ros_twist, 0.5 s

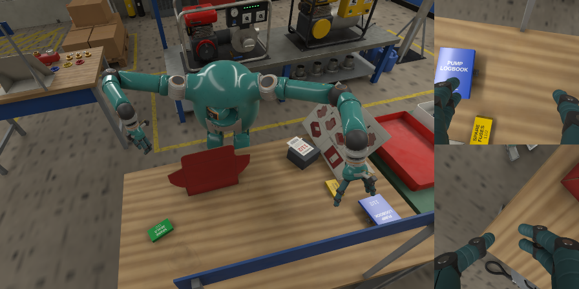R 381 -374 966, 1 0 -100, 45 89 0, 32, tips 0 -25 145, 12 24 147, -12 24 146. L 606 533 984, 37 16 -91, 40 -92 0, 126, tips 0 74 145, 12 -72 146, -12 -72 147. Base. Camera 1109 136 1812, -67 -13 -73, -10 99 -8

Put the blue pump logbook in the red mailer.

right_twist: {linear: {x: 0.000, y: 0.000, z: 0.000}, angular: {x: 0.00, y: 0.00, z: 0.00}}
right_gripper: {position: 0.032}
right_thumb: {thumb_x: 0.000, thumb_y: 0.000, thumb_z: 0.000}
right_index: {index_x: 0.000, index_y: 0.000, index_z: 0.000}
right_middle: {middle_x: 0.000, middle_y: 0.000, middle_z: 0.000}
left_twist: {linear: {x: -0.037, y: 0.224, z: -0.064}, angular: {x: 0.00, y: 0.00, z: -0.02}}
left_gripper: {position: 0.126}
left_thumb: {thumb_x: 0.000, thumb_y: 0.000, thumb_z: 0.000}
left_index: {index_x: 0.000, index_y: 0.000, index_z: 0.000}
left_middle: {middle_x: 0.000, middle_y: 0.000, middle_z: 0.000}
cmd_vel: {linear: {x: 0.000, y: 0.000}, angular: {z: 0.000}}
